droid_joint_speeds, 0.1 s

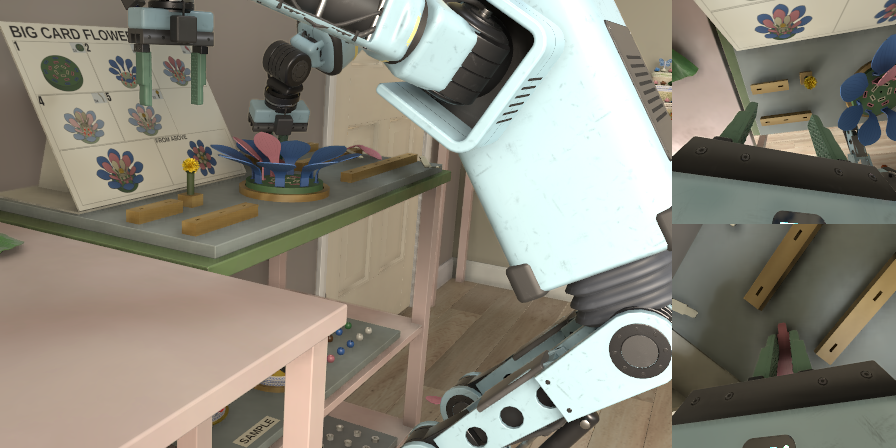R joints 140 17 -122 95 85 -73 117, 579 -130 842, 29 -25 -92, -65 -76 0, 17. L joints 153 55 -108 107 -71 92 28, 484 292 991, 0 0 -100, -36 -93 0, 71. Torso joints 342. Base. Camera -219 1121 1085, 44 -86 -25, -88 -47 5

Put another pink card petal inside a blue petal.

[0.01, 0.00, 0.00, 0.03, -0.01, -0.01, 0.03, 0.87, 0.00, 0.00, 0.00, 0.00, 0.00, 0.00, 0.00, 0.35, 0.000, 0.000, 0.000, 0.00]
